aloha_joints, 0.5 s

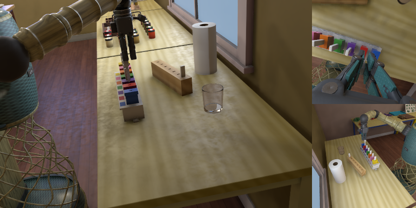R joints 111 50 88 109 107 98 -129, 678 -208 232, 1 0 -100, 16 -99 0, 10. Torso joints 554. Camera 802 -1383 604, -3 89 -45, 99 -2 -11
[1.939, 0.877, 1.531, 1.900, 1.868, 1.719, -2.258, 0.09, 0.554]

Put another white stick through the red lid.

[1.925, 0.881, 1.520, 1.909, 1.861, 1.703, -2.257, 0.06, 0.554]
